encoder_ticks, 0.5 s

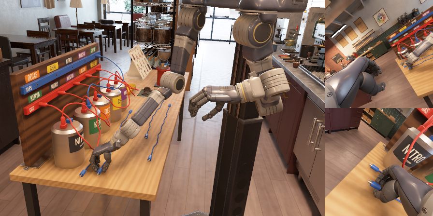R joints -25 26 1 30 -55 -37 95, 544 -89 15, 11 4 -99, 87 -49 8, 21, tips 14 29 124, 21 65 125, 4 65 125, -12 65 121, -28 68 109. L joints -5 -25 67 129 89 -93 -57, 285 269 398, 37 -31 -88, -78 41 -47, 27, tips 15 -26 124, 21 -67 125, 4 -68 125, -13 -68 121, -27 -70 109. Torso joints 825. Base. Camera 712 955 734, -37 -85 -37, -92 38 4
1760,2339,2063,2384,1425,1622,3131,21,14,29,124,21,65,125,4,65,125,-12,65,121,-28,68,109,1989,1764,2808,3513,3066,993,1400,27,15,-26,124,21,-67,125,4,-68,125,-13,-68,121,-27,-70,109,825,0,0,2048

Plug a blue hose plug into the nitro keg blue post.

1763,2343,2061,2371,1418,1628,3139,0,15,35,125,21,56,126,4,56,125,-12,57,121,-28,58,109,1984,1767,2810,3513,3062,993,1403,27,15,-26,124,21,-67,125,4,-68,125,-13,-68,121,-27,-70,109,825,0,0,2048
